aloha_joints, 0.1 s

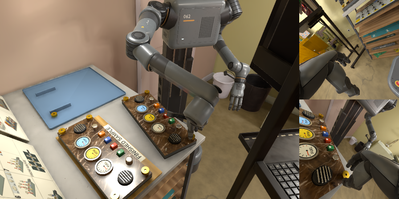R joints 69 46 -73 69 120 -91 -111, 562 -178 945, 1 2 -100, -80 60 0, 34, tips 17 22 123, 26 72 125, 6 72 124, -13 40 67. L joints -52 17 -9 132 32 -46 -37, 252 250 782, 0 0 -100, -87 50 0, 80, tips 17 2 123, 28 -94 124, 6 -95 125, -17 -96 121. Torso joints 738. Base. Camera 1065 -492 1533, -77 20 -60, 24 97 1
[-0.913, 0.302, -0.158, 2.301, 0.560, -0.811, -0.643, 0.83, 0.017, 0.002, 0.123, 0.028, -0.094, 0.124, 0.006, -0.095, 0.125, -0.017, -0.096, 0.121, 1.203, 0.807, -1.274, 1.198, 2.093, -1.582, -1.942, 0.35, 0.017, 0.022, 0.123, 0.026, 0.072, 0.125, 0.006, 0.072, 0.124, -0.013, 0.040, 0.067, 0.738, 0.000, 0.000, 0.000]

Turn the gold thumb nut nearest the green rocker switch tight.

[-0.915, 0.302, -0.157, 2.308, 0.560, -0.815, -0.641, 0.84, 0.016, 0.001, 0.123, 0.028, -0.094, 0.124, 0.006, -0.095, 0.125, -0.016, -0.095, 0.121, 1.285, 0.675, -1.367, 1.092, 2.005, -1.778, -2.314, 0.35, 0.017, 0.022, 0.123, 0.025, 0.072, 0.125, 0.006, 0.071, 0.124, -0.013, 0.041, 0.067, 0.735, 0.000, 0.000, 0.000]
